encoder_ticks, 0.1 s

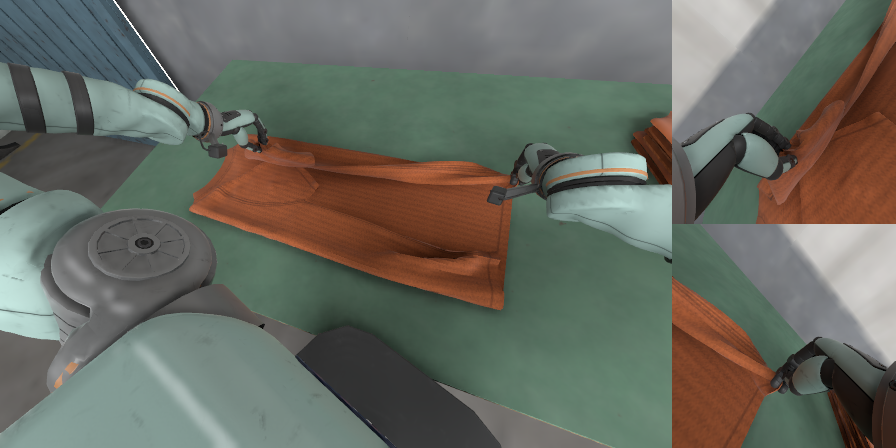R joints 86 40 -75 105 53 -80 100, 572 13 59, 23 8 -97, 92 31 24, 0, tips 12 54 95, 17 34 100, 4 35 100. L joints 65 136 -88 133 52 -16 68, 367 479 92, 11 1 -99, -99 -12 -11, 1, tips 14 -35 102, 18 -48 104, 4 -49 104. Torso joints 169. Base. Head 38 50. Camera 165 49 466, 32 39 -86, 60 -79 -14
3028,2499,1194,3246,2649,1140,3185,0,12,54,95,17,34,100,4,35,100,2787,3595,1048,3567,2644,1863,2823,1,14,-35,102,18,-48,104,4,-49,104,169,0,0,2048,2481,2617

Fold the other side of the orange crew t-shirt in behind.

3014,2502,1191,3253,2620,1151,3187,1,17,68,84,16,22,92,4,32,98,2878,3587,936,3578,2531,1846,2882,0,15,-45,98,17,-41,102,4,-47,103,169,0,0,2048,2481,2617
